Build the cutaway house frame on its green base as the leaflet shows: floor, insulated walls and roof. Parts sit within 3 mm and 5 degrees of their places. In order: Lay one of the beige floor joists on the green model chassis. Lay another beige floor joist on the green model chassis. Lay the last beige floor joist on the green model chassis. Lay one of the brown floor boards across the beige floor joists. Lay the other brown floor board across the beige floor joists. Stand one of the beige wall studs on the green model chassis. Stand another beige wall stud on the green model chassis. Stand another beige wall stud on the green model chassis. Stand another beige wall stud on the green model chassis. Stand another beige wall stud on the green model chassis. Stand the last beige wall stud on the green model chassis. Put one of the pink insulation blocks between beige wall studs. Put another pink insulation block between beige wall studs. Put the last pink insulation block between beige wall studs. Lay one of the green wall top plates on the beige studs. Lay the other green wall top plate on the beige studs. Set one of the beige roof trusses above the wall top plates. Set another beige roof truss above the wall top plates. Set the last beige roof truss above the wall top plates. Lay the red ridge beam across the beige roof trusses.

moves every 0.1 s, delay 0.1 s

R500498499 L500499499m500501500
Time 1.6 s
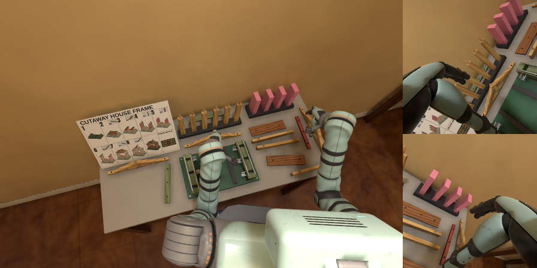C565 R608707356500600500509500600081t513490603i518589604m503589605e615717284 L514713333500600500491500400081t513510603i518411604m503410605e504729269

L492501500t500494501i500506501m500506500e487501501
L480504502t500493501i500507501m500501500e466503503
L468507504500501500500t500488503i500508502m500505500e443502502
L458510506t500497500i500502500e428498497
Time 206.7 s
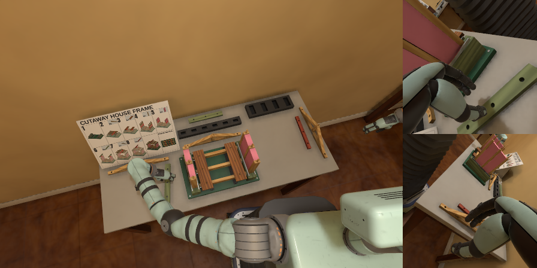C565 R697746366500600500400500493041t513512605i517566605m504566605e718685300 L456778316500600500400500495032t513483605i518439606m504439605e476718262

hold
hold
L500510498t500504500i500496500m500496500
L499523497t500505500i500495500m500495500
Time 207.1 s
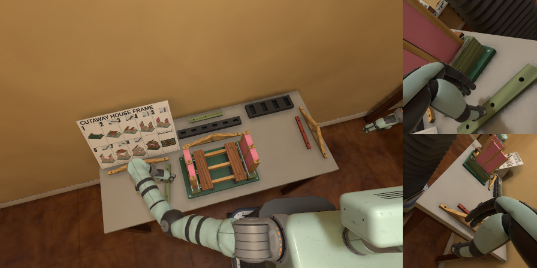C565 R696746366500600500400500493041t513512605i517566605m504566605e718685300 L456778315500600500400500494032t513483605i518439606m504439605e476718262

L499527498
L500525499
L500514499
hold
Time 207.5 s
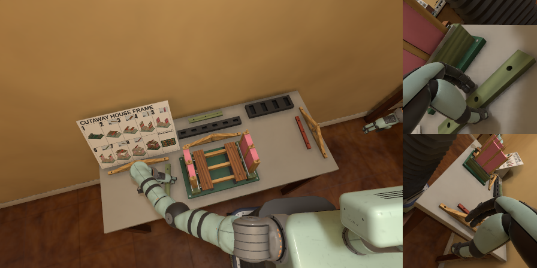C565 R696746366500600500400500493041t513512605i517566605m504566605e718685300 L456790315501600500400501494041t513487605i518434606m504434605e479720269

L500498499501501501500
hold
hold
hold
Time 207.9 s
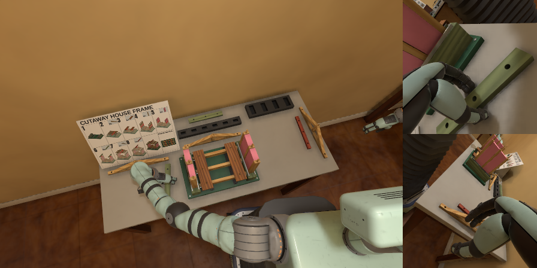C565 R696746366500600500400500493041t513512605i517566605m504566605e718685300 L456790315500600500400500495041t513487605i518434606m504434605e479720269

hold
L500499500
hold
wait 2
Lt501489500i500511500m500511500
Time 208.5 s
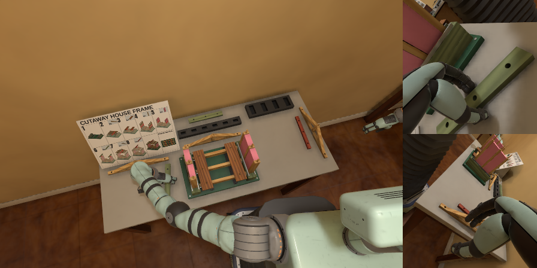C565 R696746366500600500400500493041t513512605i517566605m504566605e718685300 L456790315500600500400500495041t513487605i518434606m504434605e480720269

hold
Li500510500
Lt501495500m500504500
Lt501492499i500506499m500506499
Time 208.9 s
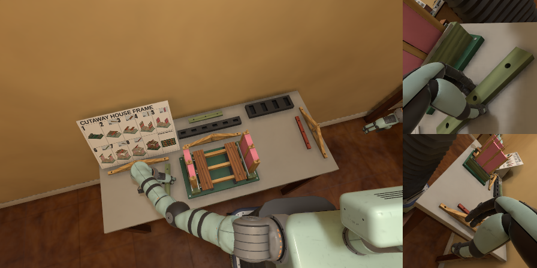C565 R696746366500600500400500493041t513512605i517566605m504566605e718685300 L456790315500600500400500495025t514480605i518443606m504443606e480720269

Li499508498m500508498
Li499510496m500510496
Li499510496m500510495
Li500510496m500510495
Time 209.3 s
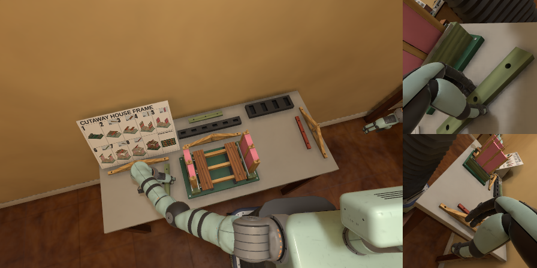C565 R696746366500600500400500493041t513512605i517566605m504566605e718685300 L456790315500600500400500495024t514483606i517447605m503447605e480720269

Lm500507496
hold
hold
hold
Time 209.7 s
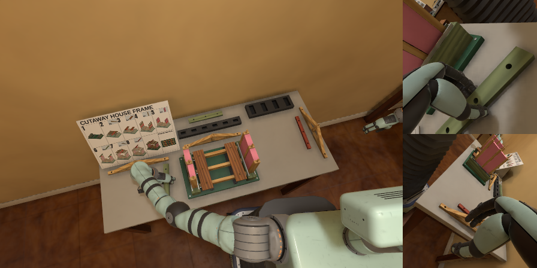C565 R696746366500600500400500493041t513512605i517566605m504566605e718685300 L456790315500600500400500495023t514484606i518448604m503449603e480720269

hold
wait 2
L500485499500499500500
L501470500
L505458500500498500500
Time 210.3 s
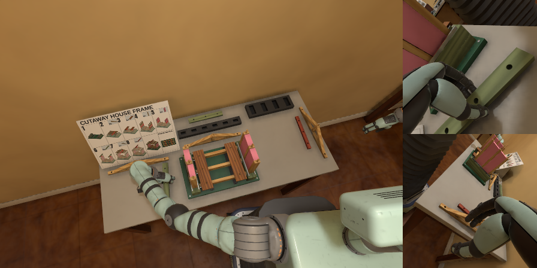C565 R696746366500600500400500493041t513512605i517566605m504566605e718685300 L456786315499600500400499494023t514484606i518448604m503449603e479720267

L510450501500496499500
L513448502500496499500
L514447502500496499500
L514447503500496498500
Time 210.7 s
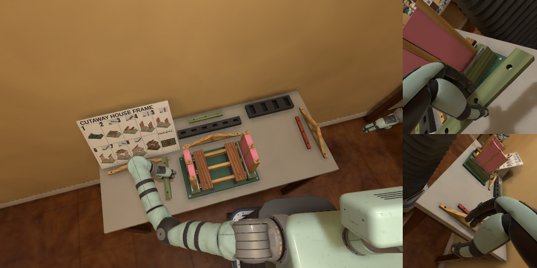C565 R696746366500600500400500493041t513512605i517566605m504566605e718685300 L461761316498600500401498488023t514484606i518448604m503449603e471714253

L515448504500497498500
L517448504500496499500
L519449504500496499500e489477495
L523451505500496498500e491479498
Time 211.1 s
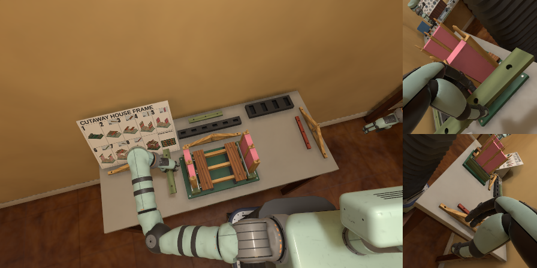C565 R696746366500600500400500493041t513512605i517566605m504566605e718685300 L468739319498600500402498483023t514484606i518448604m503449603e466703249

L527454507500496498500e492479501
L532458508500496499500e494482504
L534464509500496499500
L528481507500497499500
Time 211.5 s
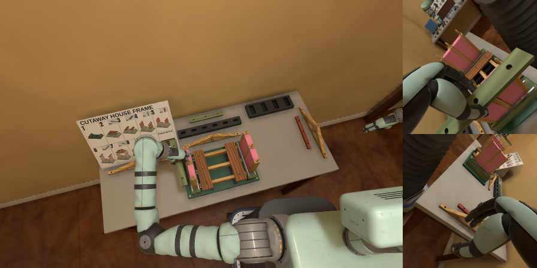C565 R696746366500600500400500493041t513512605i517566605m504566605e718685300 L481721323499600500403499477023t514484606i518448604m503449603e463694250

L520498504500498499500
L511502502
L503501500501499499500
hold
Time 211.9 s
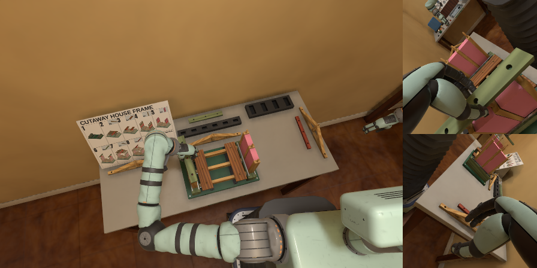C565 R696746366500600500400500493041t513512605i517566605m504566605e718685300 L487721324499600500403499475023t514484606i518448604m503449603e463695252

L500498498500500499500
hold
hold
L502500500498502503500
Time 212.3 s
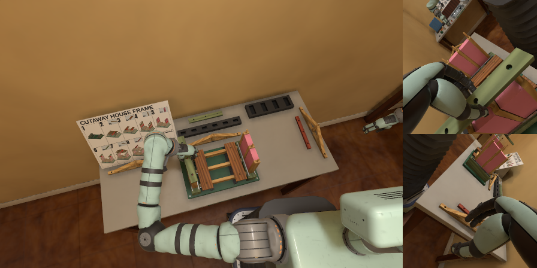C565 R696746366500600500400500493041t513512605i517566605m504566605e718685300 L487721324500600500403500474023t514484606i518448604m503449603e463696251

L503501500496504507500
L504501501495504508500
L504501500495504507500
L502503499
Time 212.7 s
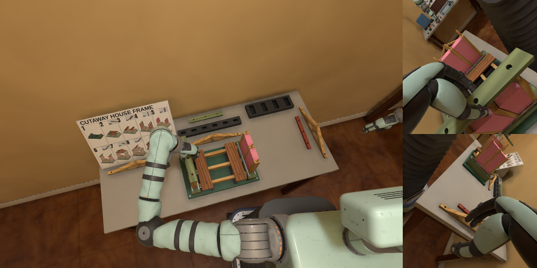C565 R696746366500600500400500493041t513512605i517566605m504566605e718685300 L488722325491599494403489480023t514484606i518448604m503449603e462692255

L500504499
hold
hold
hold
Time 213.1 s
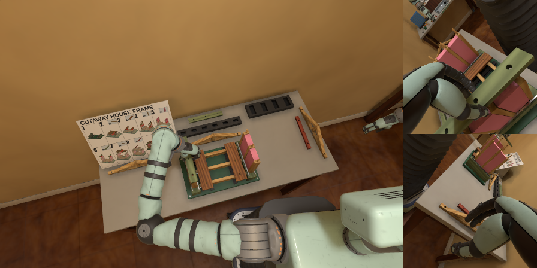C565 R696746366500600500400500493041t513512605i517566605m504566605e718685300 L488724325489599493403488481023t514484606i518448604m503449603e462692256

L501499499500500501500
hold
hold
L500501499
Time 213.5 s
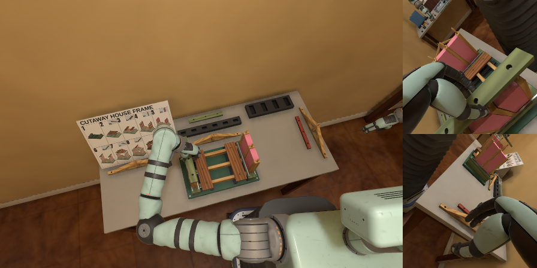C565 R696746366500600500400500493041t513512605i517566605m504566605e718685300 L488724325488599492403487481023t514484606i518448604m503449603e462692256

L500503499
L500504499
L500505499
L500505499
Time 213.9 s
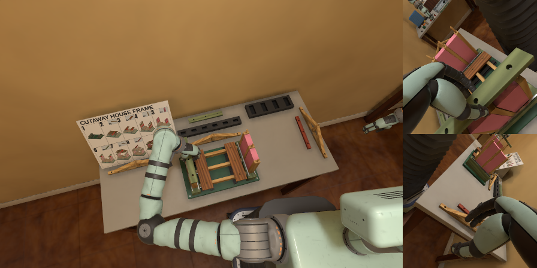C565 R696746366500600500400500493041t513512605i517566605m504566605e718685300 L488726325488599492403487481023t514484606i518448604m503449603e463694256

L500504499
L500502499
hold
hold
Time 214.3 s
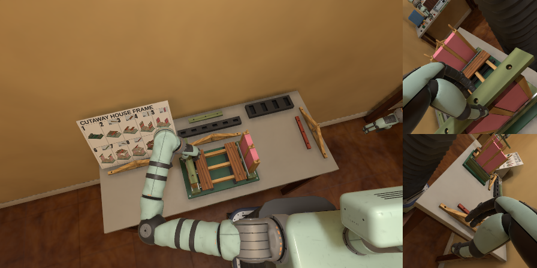C565 R696746366500600500400500493041t513512605i517566605m504566605e718685300 L488728325488599492403487481023t514484606i518448604m503449603e463695256

L500504498
L500509498
L500510499
L500508499
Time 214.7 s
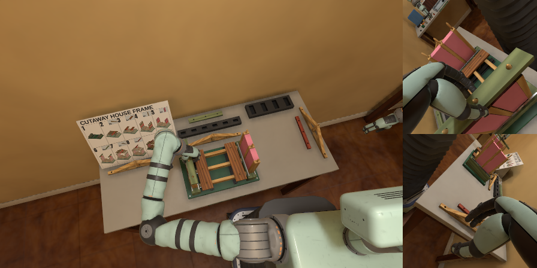C565 R696746366500600500400500493041t513512605i517566605m504566605e718685300 L488732325488599492403487481023t514484606i518448604m503449603e464697255

L500504499
hold
L500499499
hold
Lt500491499i500498501m500497502
L500499499t500497500i500499501m500499501
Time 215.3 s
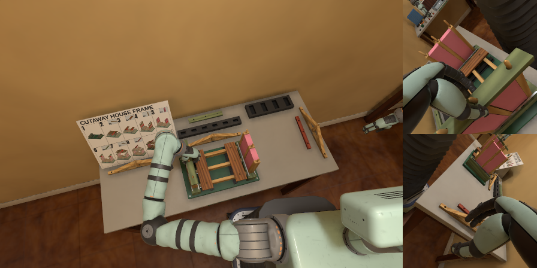C565 R696746366500600500400500493041t513512605i517566605m504566605e718685300 L488733325488599492403487481023t514484606i518448604m503449603e464698255

L500500499t500501500i500500499m500500499e502505502
L500500499t500503500i500501499m500501499
L500498499i500499499m500499499
Lt500502499i500498500m500498500
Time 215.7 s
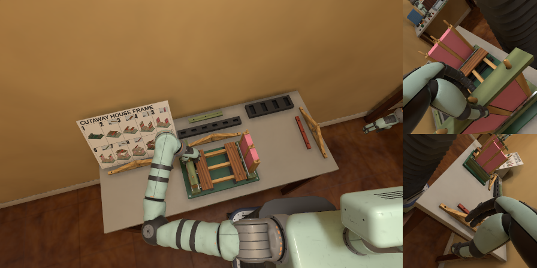C565 R696746366500600500400500493041t513512605i517566605m504566605e718685300 L488733325488599492403487481027t515486606i518447604m503448603e464699256

L500497499t500505499i500494500m500494500
L500489499t499505499i500490501m500489501
L501480500t499502499i500491501m500490501
L507476503t499499499i500493501m500493501
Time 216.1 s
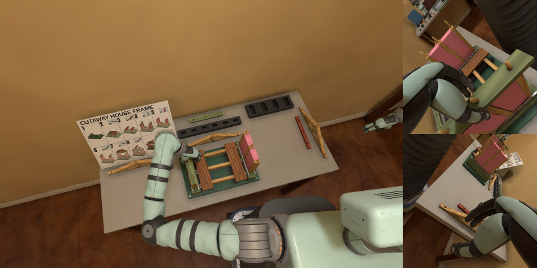C565 R696746366500600500400500493041t513512605i517566605m504566605e718685300 L488730325488599493403487481039t514491605i518439604m503440604e463696256

L514478507t499498500
L523489513t499498500m501498501
L528502517
L522509513
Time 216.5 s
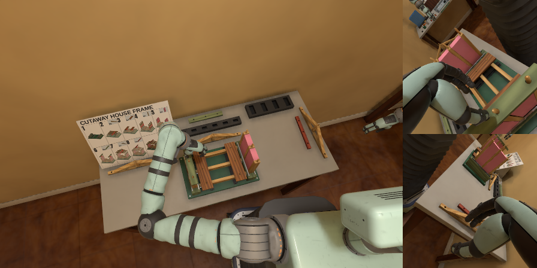C565 R696746366500600500400500493041t513512605i517566605m504566605e718685300 L496724330488599492403486481042t513489605i518434605m503435605e464694264

L513512507
L506508502
hold
hold
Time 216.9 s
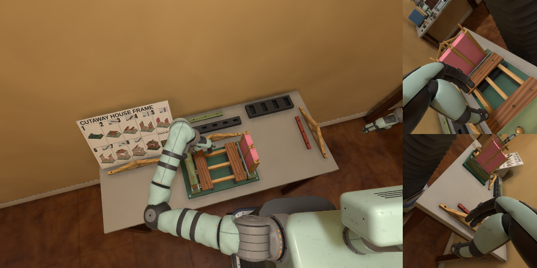C565 R696746366500600500400500493041t513512605i517566605m504566605e718685300 L501728333488599492403486481042t513488605i518434605m504434605e465697266

hold
B500499499
B501490499
B504476500
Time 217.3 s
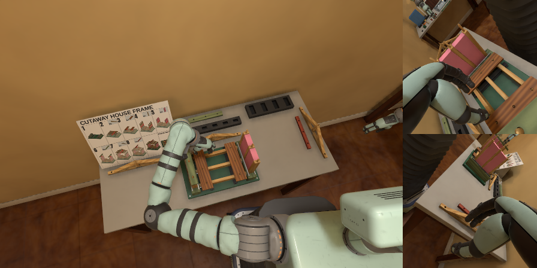C565 R697745366500600500400500493041t513512605i517566605m504566605e720685300 L501728333488599492403487481042t513488605i518434605m504434605e467697267

B506463500
B506455500
B506456500
B505466500
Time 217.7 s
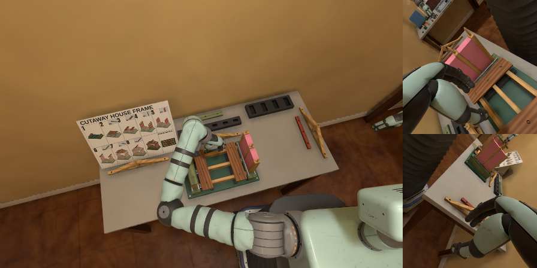C565 R714746370499600500400499493041t513512605i517566605m504566605e737685305 L519728337488599492403487481042t513488605i518434605m504434605e485697271

B503482500
hold
hold
hold
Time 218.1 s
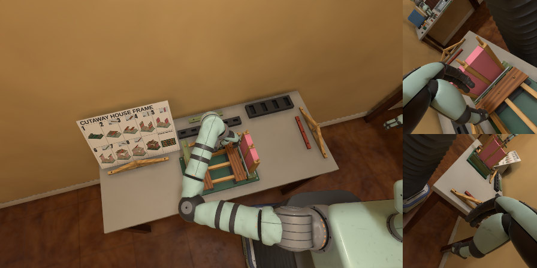C565 R721746371500600500400500493041t513512605i517566605m504566605e742685305 L525728339488599492403487481042t513488605i518434605m504434605e489697271

hold
hold
hold
hold
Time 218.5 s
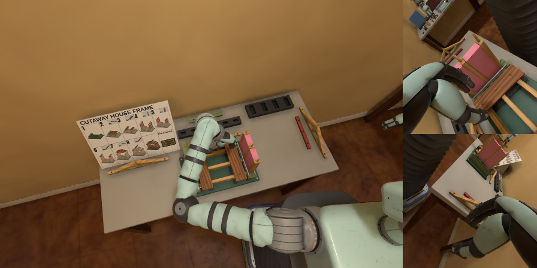C565 R721746371500600500400500493041t513512605i517566605m504566605e742685306 L525728339488599492403487481042t513488605i518434605m504434605e489697272

hold
hold
hold
R500502499e499507501 L500502499e497495500
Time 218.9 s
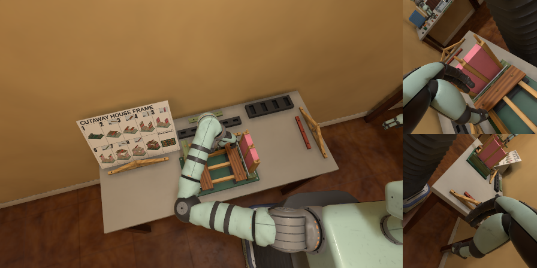C565 R720746371500600500400500493041t513512605i517566605m504566605e742685305 L525728339488599493403487481042t513488605i518434605m504434605e489697272

R501510499e499520500 L502509500e493490500
R501518500e499531500 L501516500e492492500
R500523500e499535500 L500522500500500500500e493499500
R499524499500500500500e499533500 L499524499e495504501
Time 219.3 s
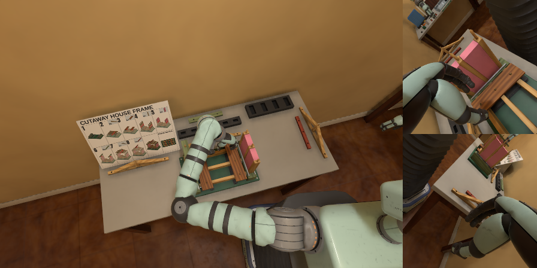C565 R721752371500600500400500493041t513512605i517566605m504566605e742697305 L525734339488599492403486481042t513488605i518434605m504434605e486695272

R499518499e501526500 L499519499e496505501
R500515499e501524500 L499516498e496506501
R500515498e501524500 L500515498e497506501
R500510499e502520500 L500510498e497503501
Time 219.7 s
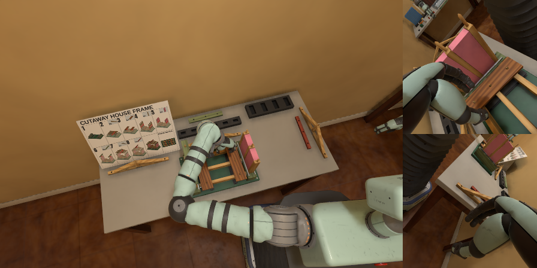C565 R720762371500600500400500493041t513512605i517566605m504566605e742708304 L525744339488599492403486481042t513488605i518434605m504434605e485697272

R500502499e502512500 L500502498e498498501
Re501505500 Le500497501
hold
hold
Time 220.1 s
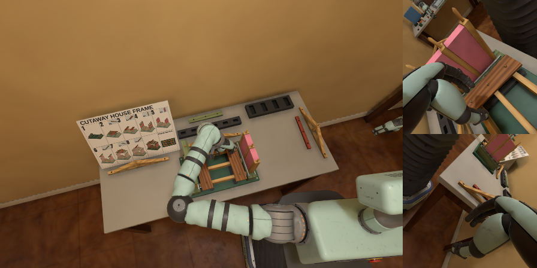C565 R721763371500600500400500493041t513512605i517566605m504566605e743711304 L525746339488599492403486481042t513488605i518434605m504434605e484696272

hold
L500488500501496500500t500496500i500503500m500503500
L500475501501491500500t500491500i500509500m500509500
L498473505501486499500t500488500i500512500m500512500
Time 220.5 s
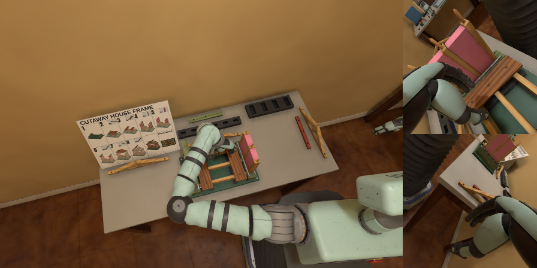C565 R720763371500600500400500493041t513512605i517566605m504566605e743712304 L525742339488599493404487477039t513487605i518436605m504435605e484692270

L496476512502483499500t500488500i500511500m500512500
L493481519502483500500t500489500i500510500m500510500
L492487525502483500500t500496499i500502500m500501500
L492491529502482499500t501486495i499509497m500505498
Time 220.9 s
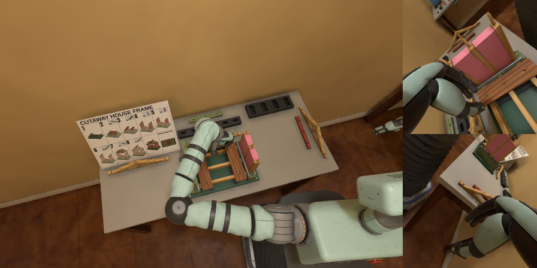C565 R721763371500600500400500493041t513512605i517566605m504566605e743712304 L523733346490599492412488453012t513473605i518449605m504449605e484689272

L491495531502482499500t500497500i500503500m500503500
L490501534502482500500t500492498i500505499m500504499
L489506536503482501500t501486494i500509496m500505498
L489509537503482500500t500502500i500499500m499500500
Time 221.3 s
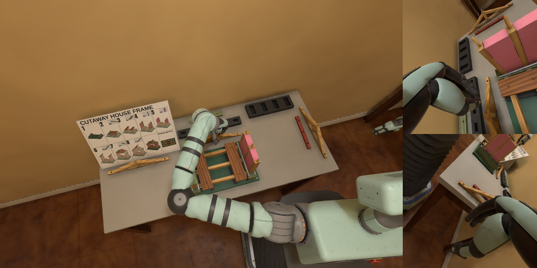C565 R720763371500600500400500493041t513512605i517566605m504566605e743712304 L519732359494599492426490433002t513467603i518453605m504452605e485692278

L489512537503482500500t501496499i500504499m500502500
L490515536503482501500t500507503i500497502m500498502
L490516536503482501500t500500501i499500500m500500501
L490518535503482500500t500505502i500497501m500498501
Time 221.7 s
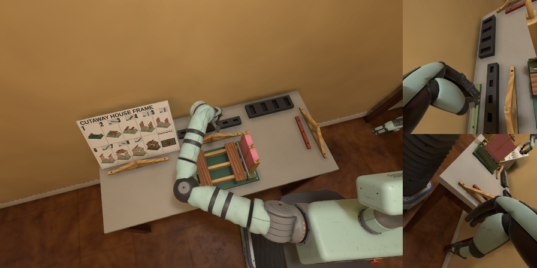C565 R720763371500600500400500493041t513512605i517566605m504566605e743711304 L514738378496600493450492414000t513465603i518454605m504453605e490701291

L490520534503482500500
L490522532503482501500
L491525531503482501500
L492527528503482501500
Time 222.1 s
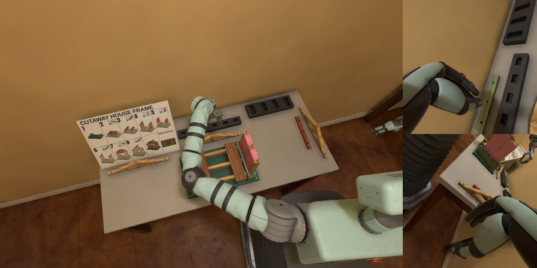C565 R720763371500600500400500493041t513512605i517566605m504566605e743711304 L509747393498600495476495403005t513469604i518452605m504452605e496707302

L493528525502482501500
L493530523502482500500
L494532521503482501500
L496535514503482501500
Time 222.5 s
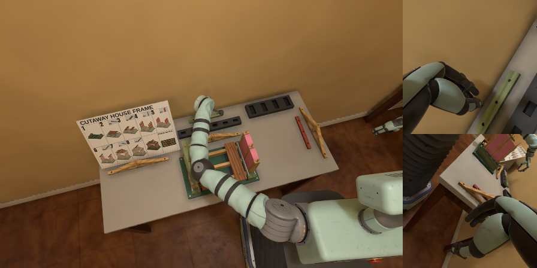C565 R721763371500600500400500493041t513512605i517566605m504566605e743711304 L506759404500600497500497400005t513469604i518452605m504452605e502712308

L497536508503483501500
L498535503502488501500
L500530499501493501500
L500518498
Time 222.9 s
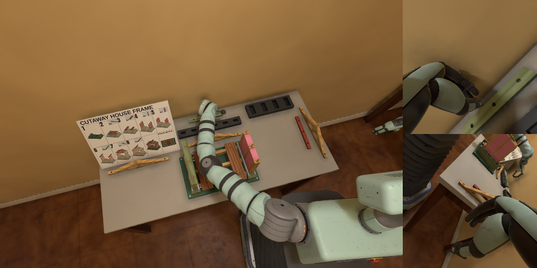C565 R721763371500600500400500493041t513512605i517566605m504566605e743711304 L504774409500600500524500403005t513469604i518452605m504452605e510718313

hold
hold
L500499498
hold
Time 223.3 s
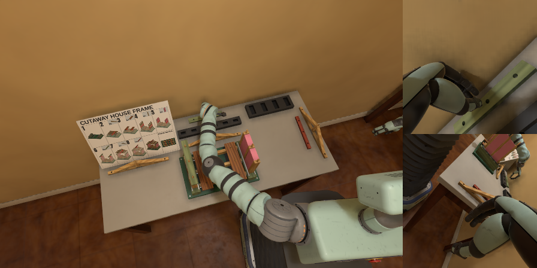C565 R721763371500600500400500493041t513512605i517566605m504566605e743711304 L504779409499600500526500403005t513469604i518452605m504452605e511720313

hold
L500507499
L500515499
L500517498500500499500
L499516498
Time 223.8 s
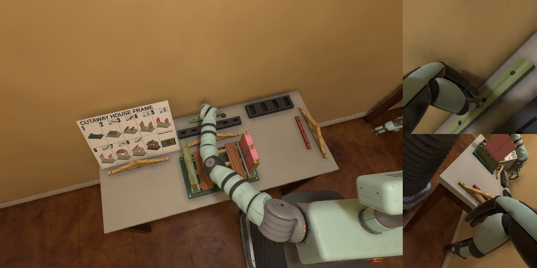C565 R721763371500600500400500493041t513512605i517566605m504566605e743711304 L504783409500600500526500403005t513469604i518452605m504452605e513722314

L500509498
hold
hold
hold
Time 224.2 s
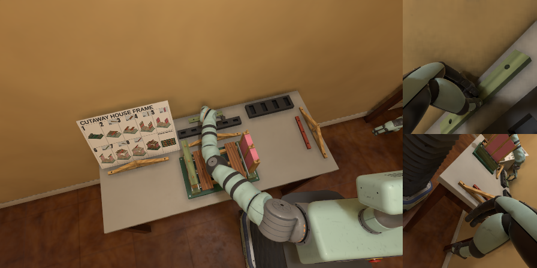C565 R721763371500600500400500493041t513512605i517566605m504566605e743711304 L504788408500600500526500403005t513469604i518452605m504452605e515724315

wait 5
L500499497
L500499494
L501499492
L502499492
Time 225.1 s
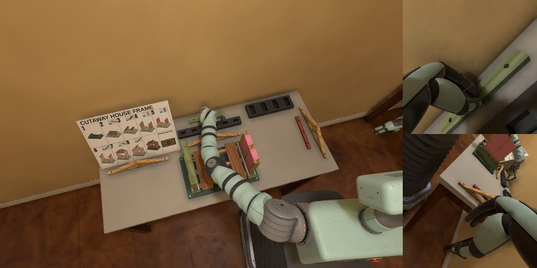C565 R721763371500600500400499493041t513512605i517566605m504566605e743711304 L504788407500600500526500403005t513469604i518452605m504452605e514724314

L501499494
L500499496
hold
hold
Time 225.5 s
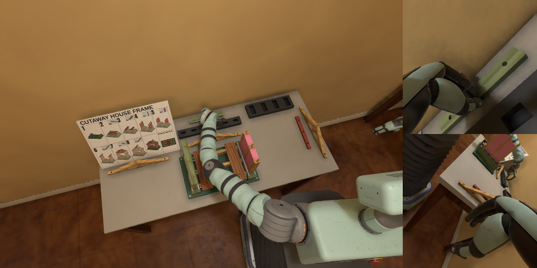C565 R721763371500600500400500493041t513512605i517566605m504566605e743712304 L505788405500600500526500403005t513469604i518452605m504452605e512724311

L500488500t500503500i500497500m499497500
L500477501t500509500i500491500m499490500
L499467503t500514500i500486500m500487500
L499464503t500514500i500487500m500487500
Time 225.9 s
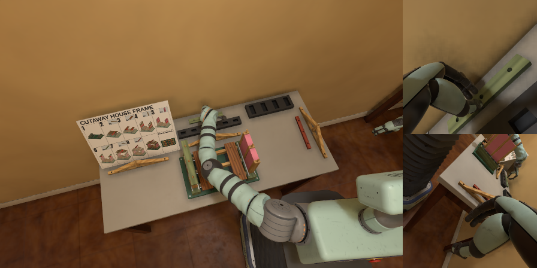C565 R721763371500600500400500493041t513512605i517566605m504566605e743711304 L505779406500600500526500403020t513476604i518444605m503444605e509721311

L500484502
L500507500
L500510499
hold
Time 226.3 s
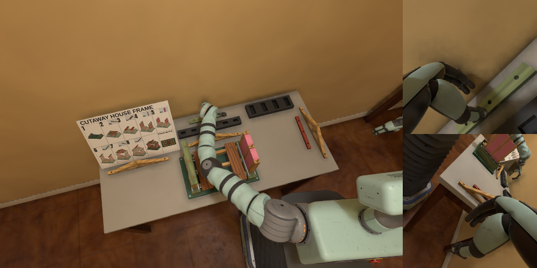C565 R721763371500600500400500493041t513512605i517566605m504566605e743712304 L505778407500600500526500403037t513485604i518436605m503436605e510721312

hold
hold
L498509502
L498521505501500501500
L499526503
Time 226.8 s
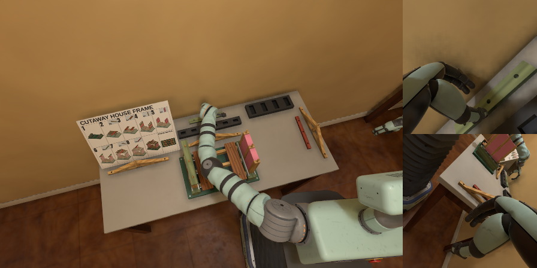C565 R721763371500600500400500493041t513512605i517566605m504566605e743711304 L504780408500600500526500403037t513486604i518436605m503436605e511721313

L499526502500500500500
L499517501m501495500
Lm501494500
Lm501493500
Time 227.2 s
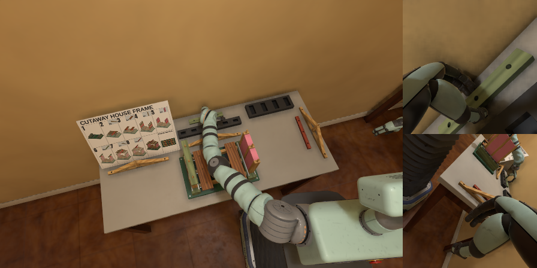C565 R721763371499600500400499493041t513512605i517566605m504566605e743712304 L504790408499600501526502404035t513486604i518436605m503440605e517725315

Lm500492500
L500500501t501493500i500506500m500500501
Lt501490500i500509500m500507500
Li500509500m500509500
